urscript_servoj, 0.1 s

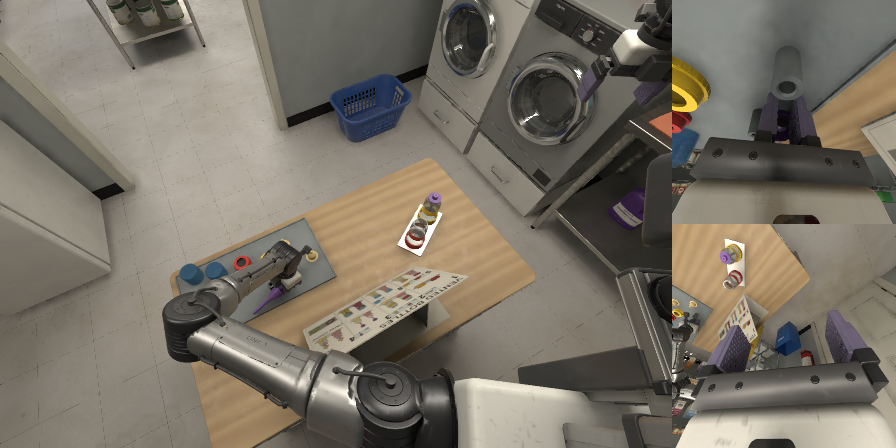R joints 129 16 -121 54 -50 99 -149, 622 -163 583, 0 0 -100, 0 -100 0, 94. L joints 55 77 -96 98 71 -63 -13, 345 527 28, -15 13 -98, -66 -75 0, 17. Torso joints 552. Base. Camera 47 287 1002, 48 10 -87, 13 -99 -4
servoj([2.2476, 0.2706, -2.1051, 0.9441, -0.8703, 1.7201, -2.5938]) # right
rq_move(0) # right
servoj([0.9642, 1.3464, -1.6695, 1.7148, 1.2416, -1.1075, -0.2245]) # left
rq_move(208) # left
set_torso([0.552])
set_base([0.000, 0.000, 0.0000])

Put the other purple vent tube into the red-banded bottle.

servoj([0.9714, 1.3563, -1.6644, 1.7276, 1.2445, -1.1197, -0.2256]) # left
rq_move(255) # left
set_base([0.000, 0.000, 0.0004])
